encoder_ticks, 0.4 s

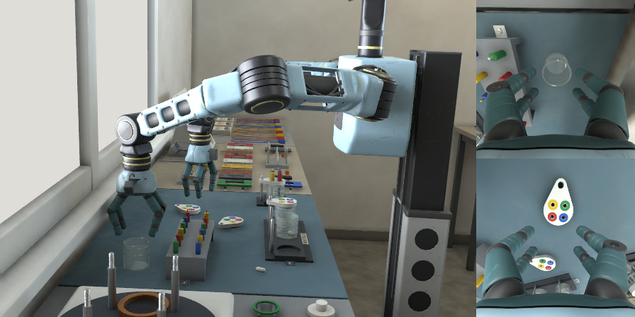R joints 92 21 -110 85 -86 71 -10, 494 -66 879, -1 0 -100, -30 -95 0, 61, tips 19 -39 131, 19 38 131, -19 38 131, -19 -38 131. L joints 101 42 -125 71 -72 67 28, 563 316 895, 0 0 -100, 100 8 0, 57, tips 19 37 131, 19 -36 131, -19 -36 131, -19 37 131. Torso joints 712. Base. Camera 227 1422 1313, 10 -97 -22, -99 -11 3
3092,2289,797,3011,1073,2857,1930,61,19,-39,131,19,38,131,-19,38,131,-19,-38,131,3199,2527,627,2860,1223,2813,2366,57,19,37,131,19,-36,131,-19,-36,131,-19,37,131,712,0,0,2048

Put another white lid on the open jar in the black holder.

3054,2271,791,2911,1066,2832,1910,61,19,-39,131,19,39,131,-19,39,131,-19,-39,131,3199,2527,627,2861,1223,2813,2366,57,19,37,131,19,-37,131,-19,-37,132,-19,36,131,712,0,0,2048
